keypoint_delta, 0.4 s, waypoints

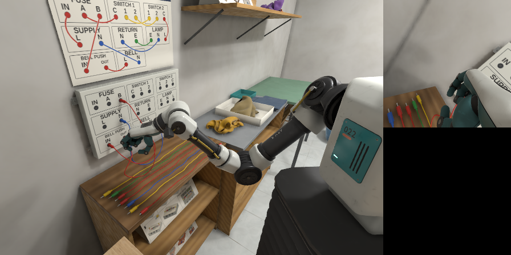R -207 403 571, -34 94 1, -94 -34 -3, 9, tips 18 30 106, 18 64 107, 6 43 74, -10 40 66, -21 39 59. Base. Camera 1404, 0 47 88, 100 0 0

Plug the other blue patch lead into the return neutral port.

R502504501501500492501501495t500500500i500499500m500500500r500500499l501500500 B500500500
